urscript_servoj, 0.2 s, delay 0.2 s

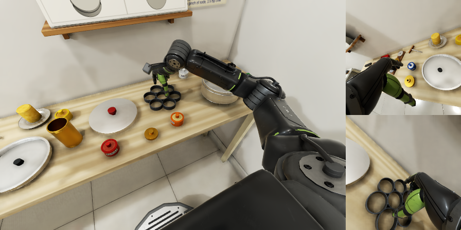R joints 67 45 -56 100 52 -79 39, 570 -205 58, 3 1 -100, 99 13 3, 60, tips 15 -4 124, 15 98 126, 6 43 74, -10 40 66, -21 39 59. L joints 109 89 -78 123 74 -95 56, 385 426 193, 3 1 -100, -89 -46 -3, 96, tips 15 12 123, 21 -106 124, 4 -106 125, -13 -107 122, -28 -104 102. Torso joints 305. Base. Camera 91 -33 451, 59 -29 -75, -44 -90 0
servoj([1.1672, 0.7817, -0.9850, 1.7502, 0.9025, -1.3744, 0.6874]) # right
rq_move(95) # right
set_thumb([0.015, -0.004, 0.124]) # right
set_index([0.015, 0.098, 0.126]) # right
set_middle([0.006, 0.043, 0.074]) # right
set_ring([-0.010, 0.040, 0.066]) # right
set_little([-0.021, 0.039, 0.059]) # right
servoj([1.9010, 1.5574, -1.3594, 2.1519, 1.2850, -1.6666, 0.9768]) # left
rq_move(0) # left
set_thumb([0.015, 0.012, 0.123]) # left
set_index([0.021, -0.106, 0.124]) # left
set_middle([0.004, -0.106, 0.125]) # left
set_ring([-0.013, -0.107, 0.122]) # left
set_little([-0.028, -0.104, 0.102]) # left
set_torso([0.305])
set_base([0.000, 0.000, 0.0000])

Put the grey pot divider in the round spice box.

servoj([1.1645, 0.7849, -0.9841, 1.7495, 0.9031, -1.3709, 0.6845]) # right
rq_move(96) # right
set_little([-0.021, 0.039, 0.060]) # right
servoj([1.9041, 1.5549, -1.3549, 2.1525, 1.2888, -1.6734, 0.9779]) # left
set_base([0.000, 0.000, -0.0003])
